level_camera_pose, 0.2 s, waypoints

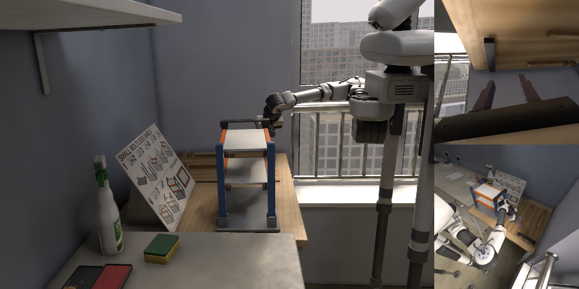R 187 420 1529, -13 74 66, -98 1 -21, 49. Base. Camera 579, -1 28 96, 100 5 0
R547605632487574566402501479049 B500500500

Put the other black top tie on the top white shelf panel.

R551614638497573568400501494049
